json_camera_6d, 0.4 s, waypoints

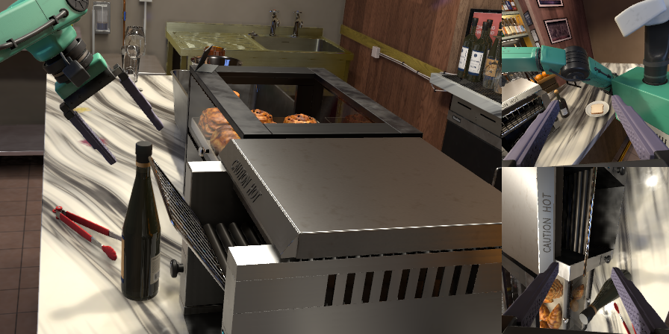R -185 -43 1040, 52 72 46, -81 58 0, 80. L -548 -91 763, 84 41 -36, -51 39 -76, 80. Camera 743, 8 -93 -36
{"right": {"position": [-0.185, -0.043, 1.040], "rotation": [0.267, 0.375, -0.888, -0.811, 0.585, 0.003], "gripper": 0.080}, "left": {"position": [-0.548, -0.091, 0.763], "rotation": [0.175, -0.825, -0.537, -0.515, 0.389, -0.764], "gripper": 0.080}}

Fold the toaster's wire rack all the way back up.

{"right": {"position": [-0.196, -0.057, 1.030], "rotation": [0.265, 0.369, -0.891, -0.808, 0.589, 0.004], "gripper": 0.080}, "left": {"position": [-0.547, -0.092, 0.763], "rotation": [0.176, -0.824, -0.538, -0.515, 0.389, -0.764], "gripper": 0.080}}
